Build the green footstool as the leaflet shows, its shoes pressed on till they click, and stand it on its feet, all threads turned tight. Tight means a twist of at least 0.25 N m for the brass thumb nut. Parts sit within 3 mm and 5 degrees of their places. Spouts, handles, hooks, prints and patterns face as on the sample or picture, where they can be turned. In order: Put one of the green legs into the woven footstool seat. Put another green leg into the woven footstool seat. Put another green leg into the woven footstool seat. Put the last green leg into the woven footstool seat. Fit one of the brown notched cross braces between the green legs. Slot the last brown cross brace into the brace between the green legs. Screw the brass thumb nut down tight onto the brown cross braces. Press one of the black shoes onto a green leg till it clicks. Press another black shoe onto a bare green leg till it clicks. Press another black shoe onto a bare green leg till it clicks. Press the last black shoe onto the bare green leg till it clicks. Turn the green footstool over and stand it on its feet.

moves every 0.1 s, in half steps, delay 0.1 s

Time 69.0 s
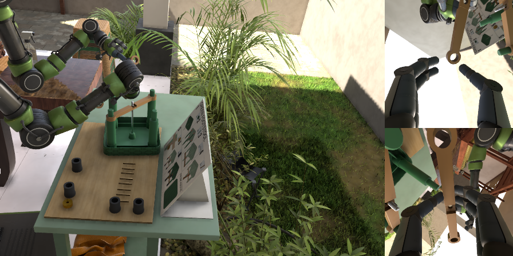C534 R439673567440535572440421488015t500484644i512516646m488516646e389677487 L444656603563487424544587522038t500528645i512473646m488473646e344686588

R520436583524504533500
R498460568514502519500
R486480546
R485492526t500526487i500477489
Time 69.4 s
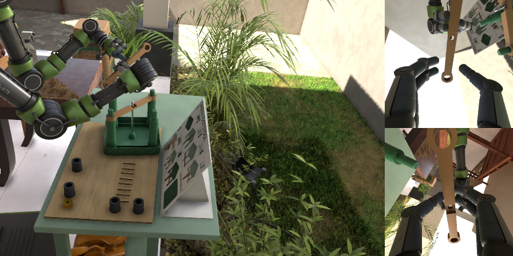C534 R443664578437515576454414479015t500484644i512516646m488516646e398671493 L444656603563487424544587522038t500528645i512473646m488473646e344686588

R491498511502500501500
hold
hold
hold
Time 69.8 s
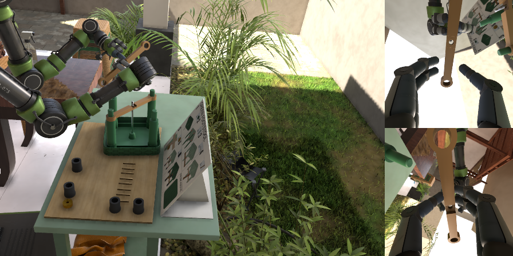C534 R441663582437513576456413478015t500484644i512516646m488516646e398670494 L444656603563487424544587522038t500528645i512473646m488473646e344686588

hold
L504498491499502497500
L509498482498504496500
L520498470497504493500
L528496461496506492500
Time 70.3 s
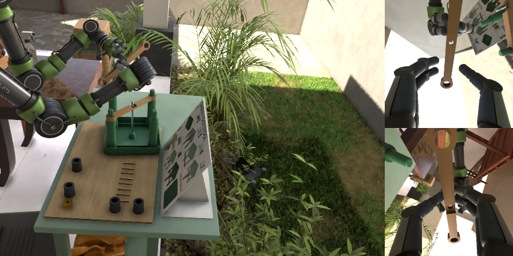C534 R441663582437513576456413478015t500484644i512516646m488516646e398670494 L444656602562486423545587521038t500528645i512473646m488473646e344686588

L529494457
R498498496 L525494462496504495500t500496500i500503500m500504500
L519494472i500504500
L510496481t500496500i500504500m500505500
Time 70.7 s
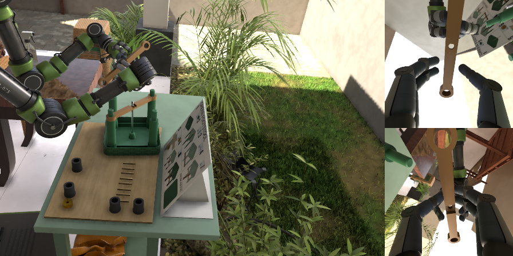C534 R441663582437513576456413478015t500484644i512516646m488516646e398670494 L448656597560483422548586518037t500527645i512474646m488473646e345686587

L505496489t500496500i500504500m500504500
Lt500496500i500504500m500504500
Lt500496500i500504500m500504500
Lt500496500i500504500m500504500
